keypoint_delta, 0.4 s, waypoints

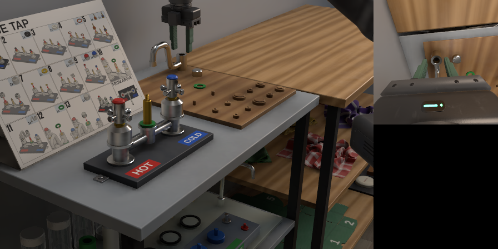R -9 462 1650, 3 100 4, 82 0 -57, 43. Base. Camera 546, 1 40 92, 100 -1 0

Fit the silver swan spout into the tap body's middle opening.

R501556498500500501500500501 B500500500
